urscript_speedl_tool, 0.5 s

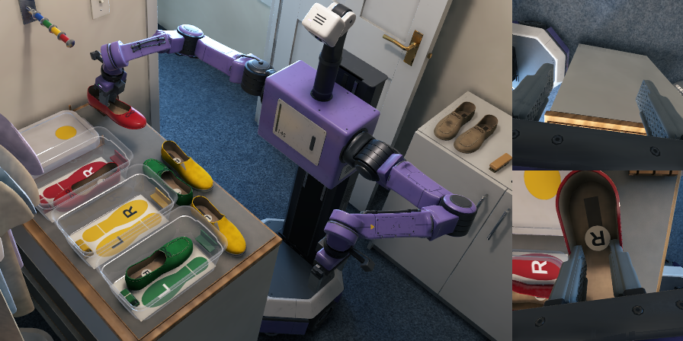R -360 1218 1435, -21 97 13, 54 0 84, 28. L 319 1224 810, 0 100 0, -71 0 -70, 94. Base. Camera 2204, 8 72 69, 99 -11 0

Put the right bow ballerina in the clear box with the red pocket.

speedl(in_tool([-0.010, -0.128, -0.009, 0.19, 0.00, -0.70]), a=5) # right
rq_move(147) # right
speedl(in_tool([0.000, 0.000, 0.000, 0.00, 0.00, 0.00]), a=5) # left
rq_move(0) # left
set_base([0.000, 0.000, 0.000])
